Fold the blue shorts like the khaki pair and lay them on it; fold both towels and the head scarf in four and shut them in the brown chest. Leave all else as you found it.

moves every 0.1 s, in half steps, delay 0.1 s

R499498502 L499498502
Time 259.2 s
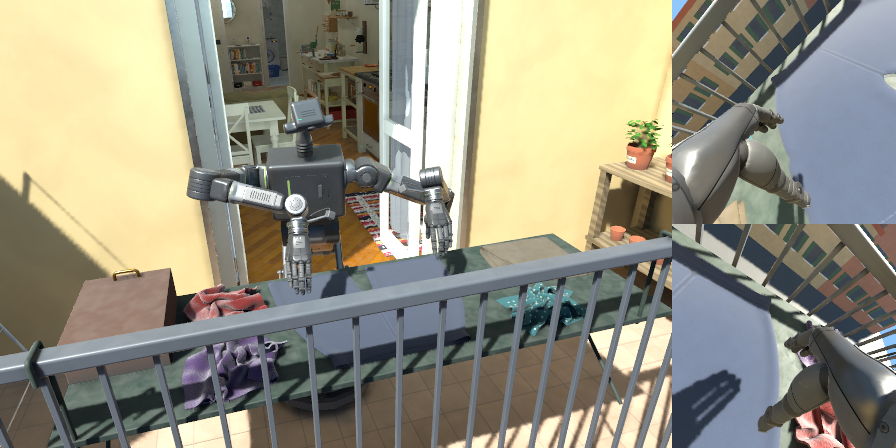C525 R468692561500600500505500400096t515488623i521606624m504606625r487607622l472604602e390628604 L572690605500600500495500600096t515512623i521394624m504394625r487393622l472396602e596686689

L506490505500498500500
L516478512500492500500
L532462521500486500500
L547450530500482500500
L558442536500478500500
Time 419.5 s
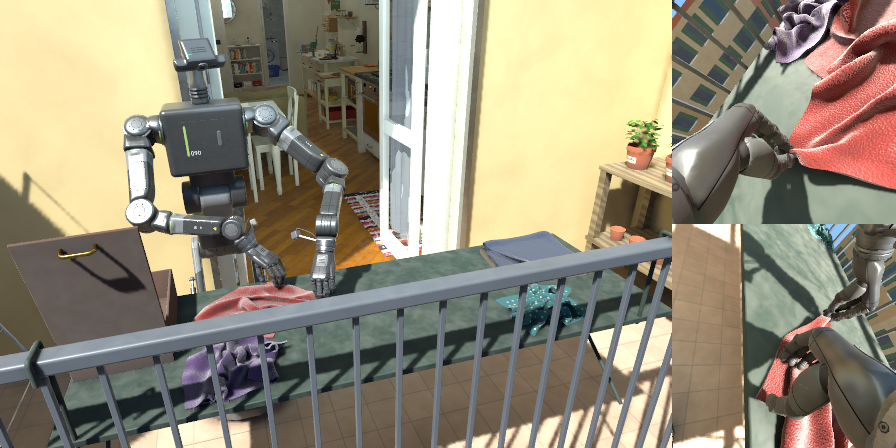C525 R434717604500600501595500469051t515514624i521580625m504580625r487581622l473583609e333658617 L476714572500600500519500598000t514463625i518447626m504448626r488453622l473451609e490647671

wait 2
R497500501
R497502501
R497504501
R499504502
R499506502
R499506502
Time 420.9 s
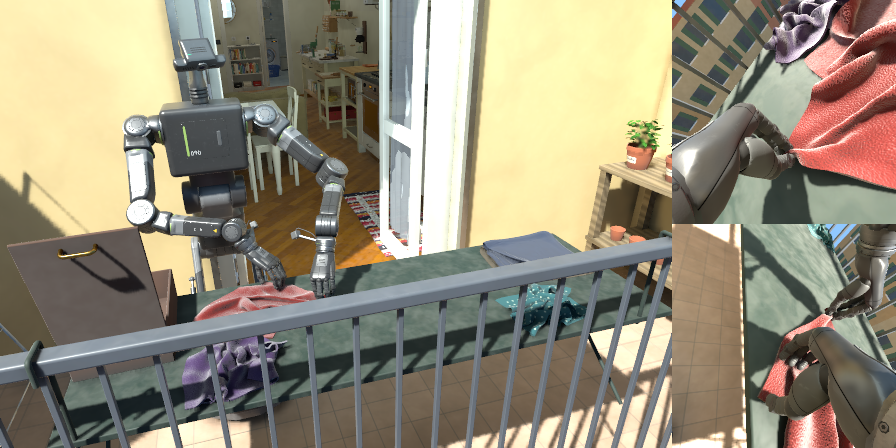C525 R435719604501600500595499469051t515514624i521580625m504579625r487580622l473583609e333659618 L476714572500600500519500598000t514463625i518447626m504448626r488453622l473451609e490647671

Rt500500501
Rr501501500
Rt500500501
Rm500503501
Rt500499500
Rt500505500i500495500m500496501r500495500l500495500
hold
Ri500495500m500495500l500495500
R495506502t500505499i500495500m500495500r500495500l500495500
Rt500505499i500495500m500495500r500495500l500495500
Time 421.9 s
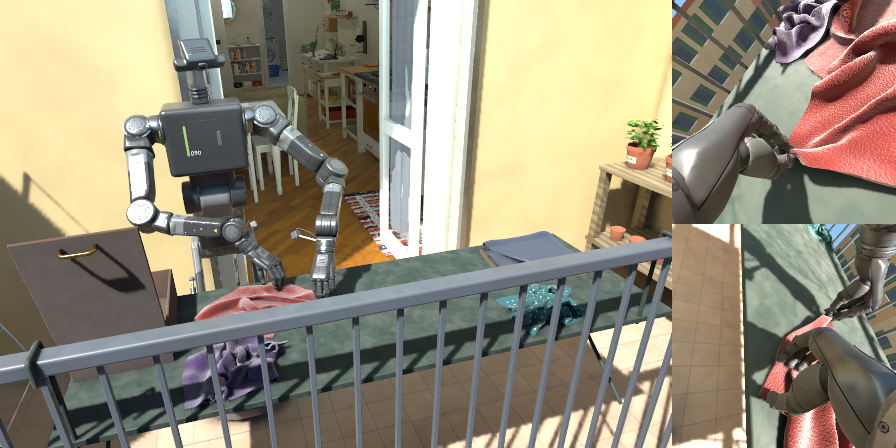C525 R435719604501600500595499470041t515518625i521574625m504575625r488576622l473577609e333659618 L476714572500600500519500598000t514463625i518447626m504448626r488453622l473451609e490647671

Rt500505499i500495500r500495500l500495500
Rt500504500i500495500m500496500r500495500l500495500
Ri500495500m500496500r500495500l500495500
R495506502t500503501i500495500m500496501r500495500l500495500
Rt500504500i500494500m500496501r500495500l500495500
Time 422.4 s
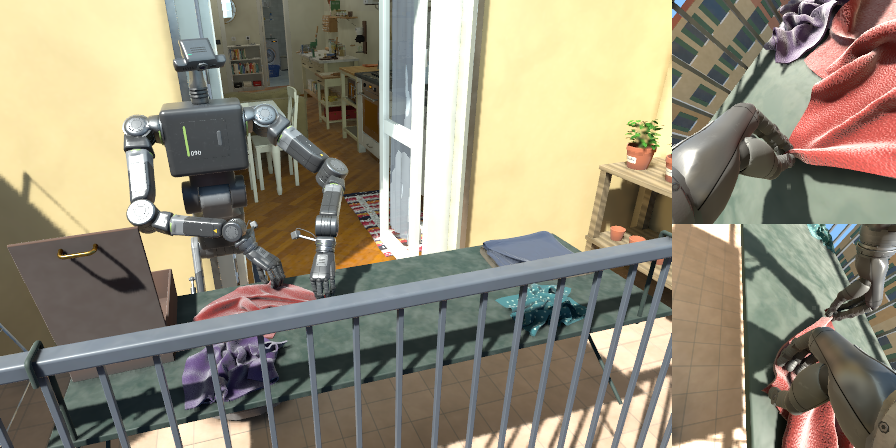C525 R435719604501600500595499470029t515524624i521567626m504568625r488569622l473569609e333659618 L476714572500600500519500598000t514463625i518447626m504448626r488453622l473451609e490647671

Rt500505500i500494500m500496501r500495500l500495500
Rt500506500i500494500m500496501r500495500l500495500
Rt500505500i500493500m500496501r500494500l500495500
Rt500505500i500493499m500495500r500494500l500495500
Rt500506500i500492499m500495500r500494499l500495500 L499496502
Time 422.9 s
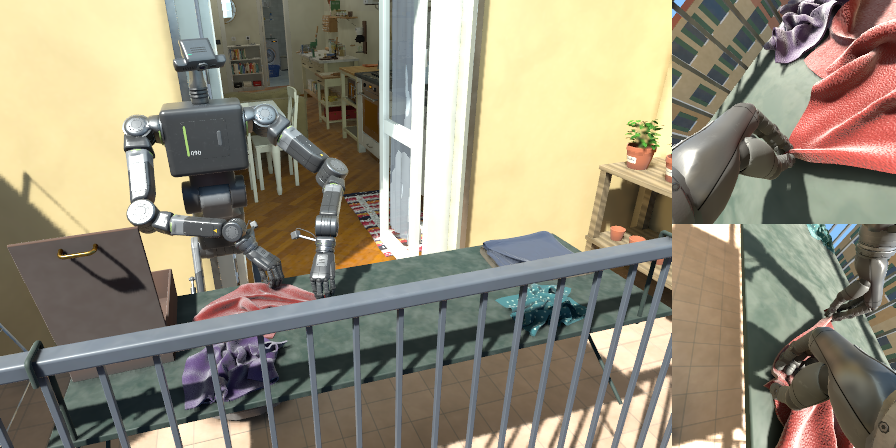C525 R435719604501600500595499470016t515530625i521560626m504562625r488562622l472561609e334659618 L476714572500600500519500598000t514463625i518447626m504448626r488453622l473451609e490647671

Ri500492499m500495500r500493499l500495500
Rt500506500m500495500r500494499l500495500
Rt500506500i500494500m500495500r500494500l500495500
Rt500507499i500494499m500499500r500494500l500495500
Rt500508499i500493498m500501500r500494500l500495500
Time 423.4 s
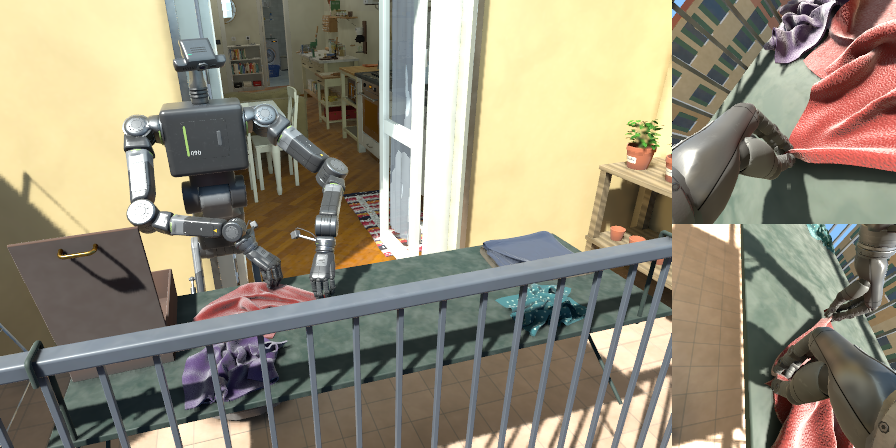C525 R435719604501600500595499470006t515535626i522553626m504558626r487556623l472554609e334659618 L476714573500600500519500598000t514463625i518448626m504448626r488453622l473451609e490647671

Rt500506498i499495498m500498499r501492499
Rt501514496i499492497m500496499
Rt502522492i498487495m500494498r501494497
Rt503527489i498484494m500493498r501493497
hold
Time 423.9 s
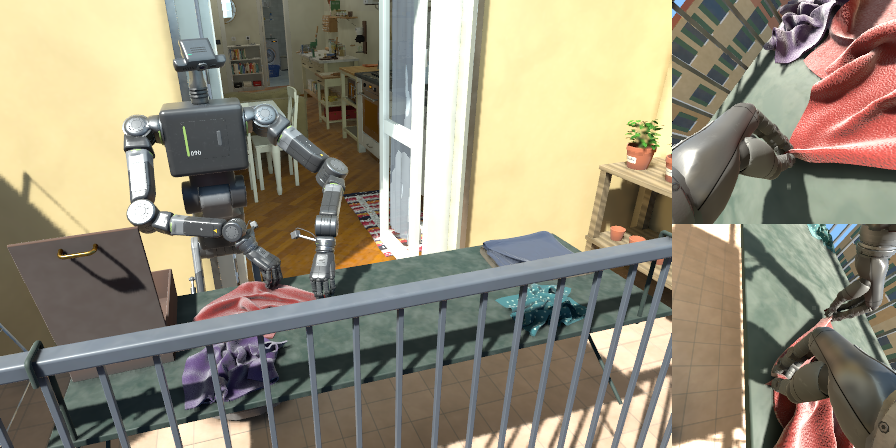C525 R435719604501600500595499470003t515537625i521553626m504556625r487553623l472550609e334659618 L476714572500600500519500598000t514463625i518448626m504448626r488453622l473451609e490647671

Rr501495498l500499500
Rt503527489i499484493m501494497r501495498
hold
hold
Ri493486494
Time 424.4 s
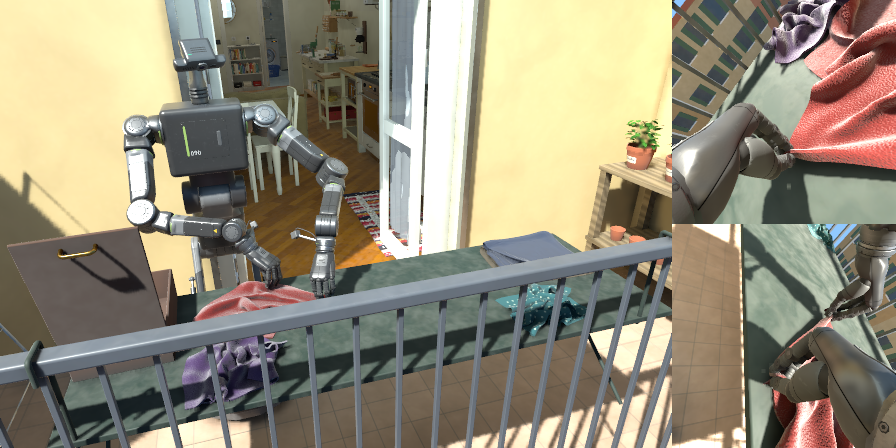C525 R435719604501600500595499470001t519537625i528551626m504555624r487552623l472549609e334658618 L476714572500600500519500598000t514463625i518448626m504448626r488453622l473451609e490647671

hold
Rr501495498
R495504502t500527489
hold
R495506502
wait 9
R488490496 L497486501
R481472493499498502500 L495472502500502500500
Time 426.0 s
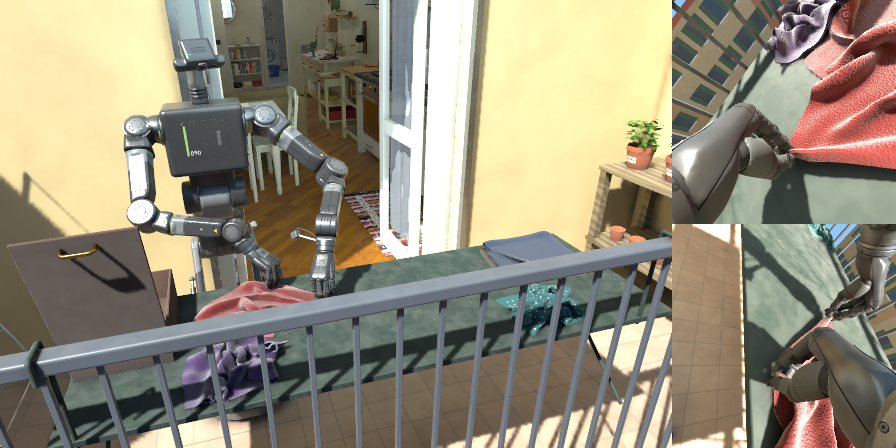C525 R435719604501600500595500470001t517537625i524552626m504554624r487551622l472549609e333658617 L476714573500600500519500598000t514463625i518447626m504448626r488453622l473451609e490647671

R472448484499494502500 L492452503
R467430481500492500500 L487440504500504500500
R464422478502492501500r501496498 L483432507
R465420476502492501500i495484493 L483430507500504500500
R466420474500492500500 L483430507500504500500
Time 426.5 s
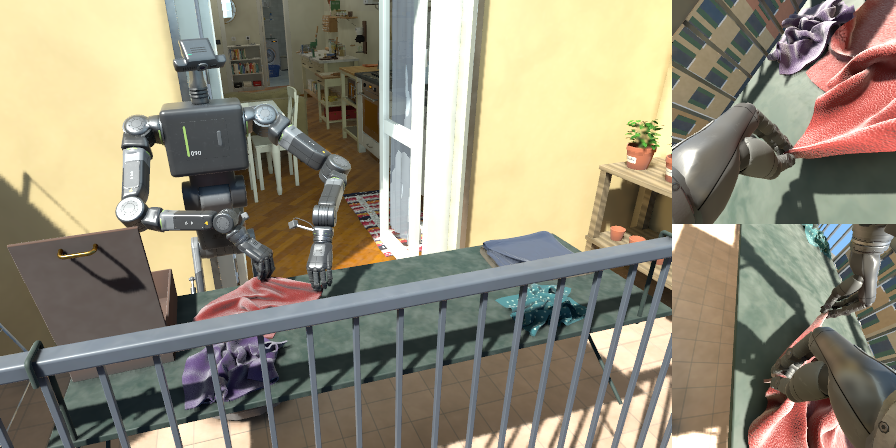C525 R428705600500600500597500475001t517537625i524552626m504555624r487549621l472549609e325651610 L474702573500600500521500598000t514463625i518447626m504448626r488453622l473451609e494643673

R464422473500492500500 L482430509500504500500
R463422471499492502500 L479430510500504500500
R463424471501494503500 L477430511e516472499
R463424466502494501500e471452472 L476430513
R462428463500494500500 L473428513500502500500
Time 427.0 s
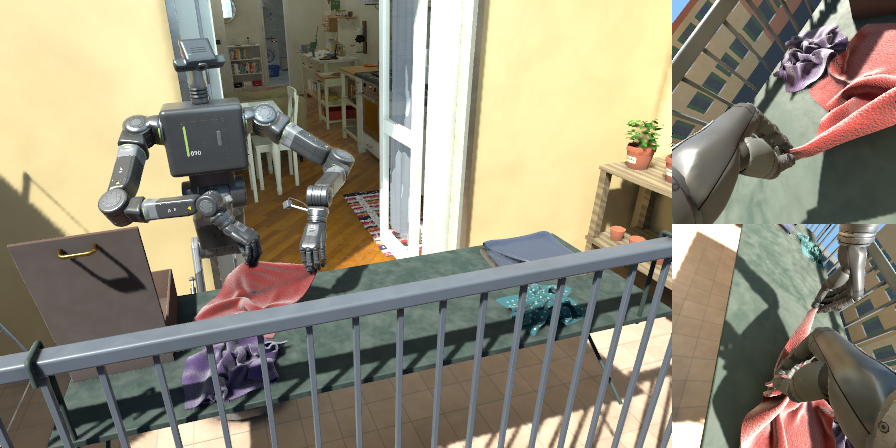C525 R420686592499600500598501481001t514538625i517553626m504555624r487548621l472549609e318641603 L469686575500600500524500597000t514463625i518447626m504448626r488453622l473451609e498637674

R460428460500492500500 L471428514
R459430462500492500500 L468428515502502501500
R460428460500492500500 L470428516502502501500
R461428461500494500500 L470426516
R465426462500494500500 L471424514500502500500
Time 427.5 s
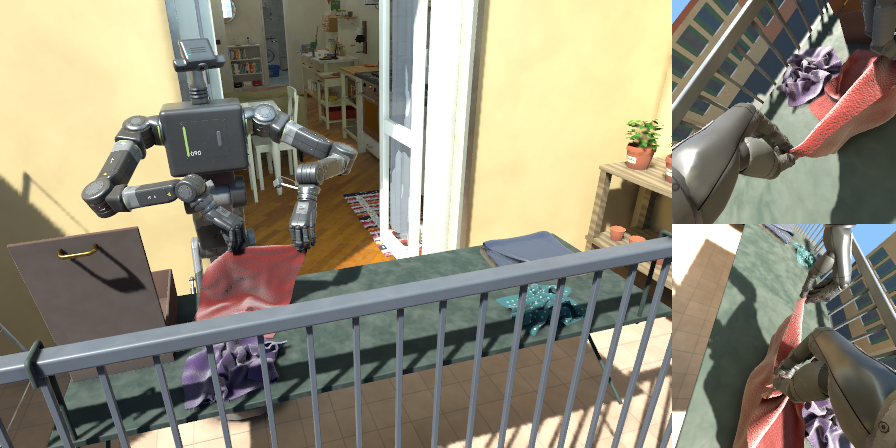C525 R411669583499600500599501487001t514538625i517553626m504556624r487548621l472549609e311631599 L462669579500600500525500597000t514463625i518447626m504448626r488453622l473451609e500632673

R466424465500494500500 L471422514
R470420470502492501500 L474418512501502498500
R475418474500494500500 L476416508501502498500
R479416480500494500500 L479416505
R479414483 L479414505
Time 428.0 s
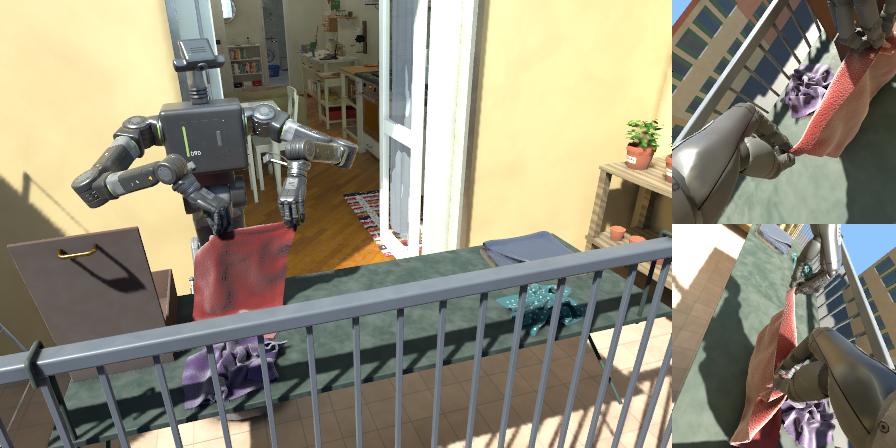C525 R404650574500600500600500493002t514538625i517553626m504556624r488547620l472549609e309622596 L456649581500600500527500596000t514463625i518447626m504448626r488453622l473451609e500625668

R483412485500496500500e504448488 L481410506
R484412488 L483410507
R487410489500496500500 L484410505
R488412492 L485412504
R490412493500496500500 L487412503e491454469
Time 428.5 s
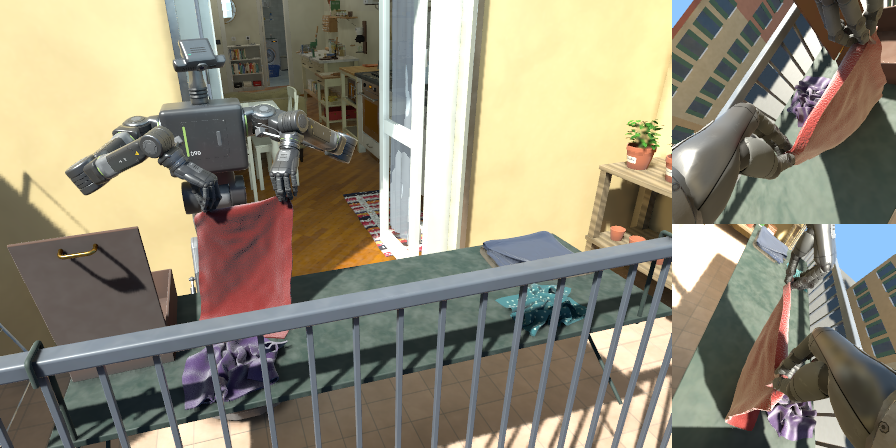C525 R400629571500600500600500496002t514538625i517553626m504556624r488546620l472549609e310610594 L452628582500600500527500596000t514463625i518447626m504448626r488453622l473451609e498617660

R491414496 L490414502
R495426497499498502500 L492426503
R497444501 L495444502
R497470501500498500500 L496470503
hold
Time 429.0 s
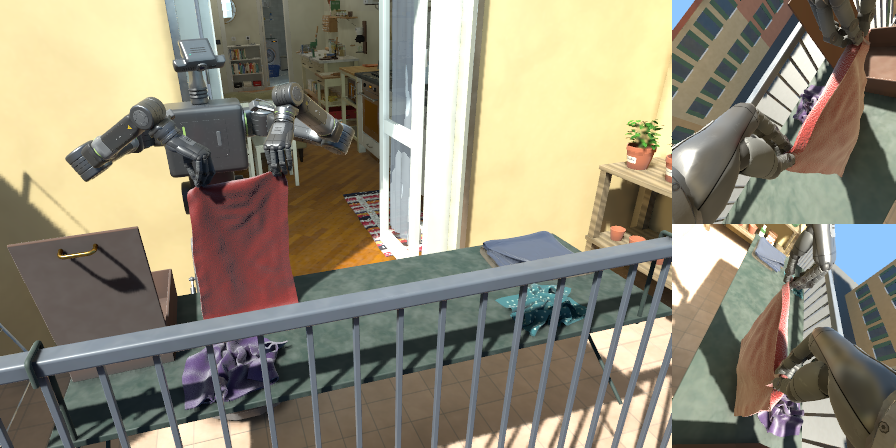C525 R399612569499600500600501498002t514538625i517553626m504556624r488546620l472549609e314601593 L451611582500600500527500596000t514463625i518447626m504448626r488453622l473451609e496608655

hold
hold
hold
hold
hold
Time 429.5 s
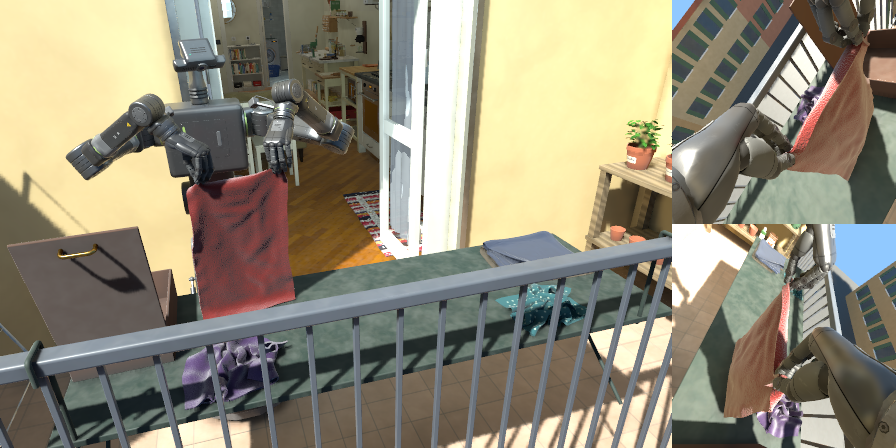C525 R399611569499600500600501498002t514538625i517553626m504556624r488546620l472549609e314601593 L451611582500600500527500596000t514463625i518447626m504448626r488453622l473451609e496608655

hold
hold
hold
hold
hold
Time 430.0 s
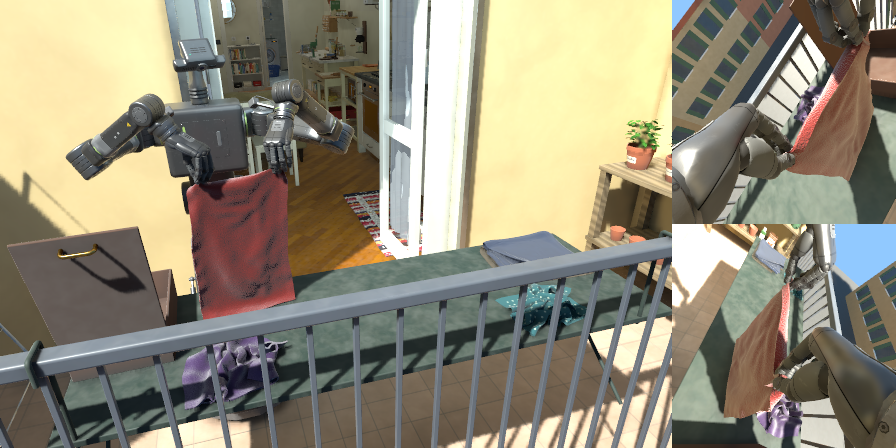C525 R399611569499600500600501498002t514538625i517553626m504556624r488546620l472549609e313601593 L451611582500600500527500596000t514463625i518447626m504448626r488453622l473451609e496608655

hold
hold
hold
hold
hold
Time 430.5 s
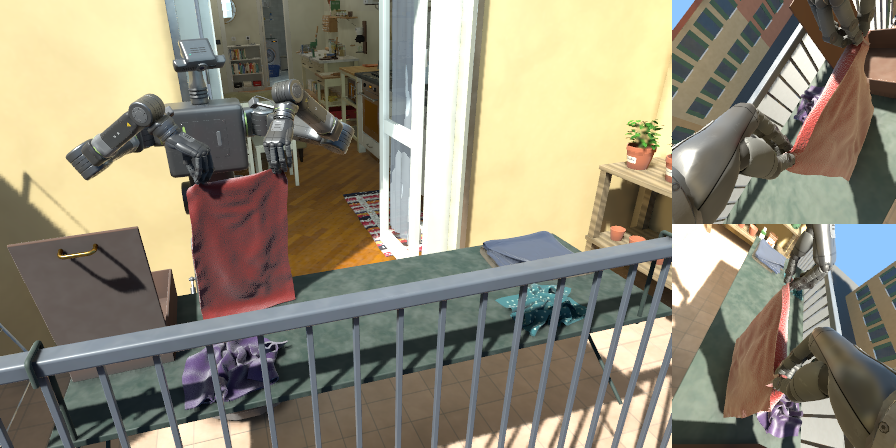C525 R399611569499600500600501498002t514538625i517553626m504556624r488546620l472549609e313601593 L451611582500600500527500596000t514463625i518447626m504448626r488453622l473451609e496608655

hold
hold
hold
hold
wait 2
R498484504 L496484503
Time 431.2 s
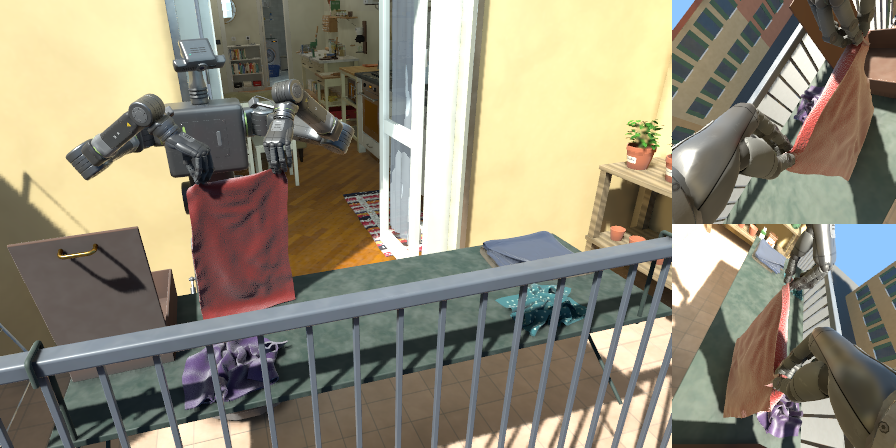C525 R399611569499600500600501498002t514538625i517553626m504556624r488546620l472549609e313601593 L451611582500600500527500596000t514463625i518447626m504448626r488453622l473451609e496608655

R497470505 L496470507
R495452511 L496454513
R491444518 L492448521
R489442530 L489446530
R487450540e487470504 L487452540
